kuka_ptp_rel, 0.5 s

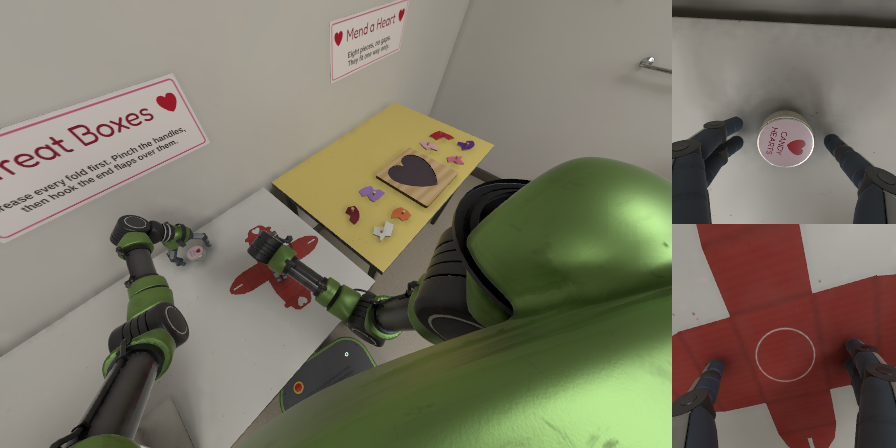R joints -28 7 101 -21 -73 -149, 523 -26 796, 0 0 -100, -100 6 0, 126, tips 0 -75 145, 12 74 147, -12 75 147. L joints 7 40 51 40 -87 96, 709 226 802, 0 0 -100, 23 -97 0, 88, tips 0 53 146, 12 -52 147, -12 -52 147. Torso joints 576. Base. Camera 96 -36 1570, 49 -29 -82, -51 -86 0

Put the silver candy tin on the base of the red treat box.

R: PTP_REL {A1 -0.09, A2 0.07, A3 -0.32, A4 -0.28, A5 -0.06, A6 0.60}
R: GRIP(125.6)
R: SET_middle({middle_x 0.0, middle_y -1.1, middle_z 1.1})
L: PTP_REL {A1 0.09, A2 -0.23, A3 -0.08, A4 0.02, A5 0.17, A6 -0.26}
L: GRIP(63.7)
L: SET_thumb({thumb_x 0.0, thumb_y -11.8, thumb_z 0.7})
L: SET_index({index_x 0.0, index_y 13.2, index_z 0.4})
L: SET_middle({middle_x 0.0, middle_y 13.2, middle_z 0.4})
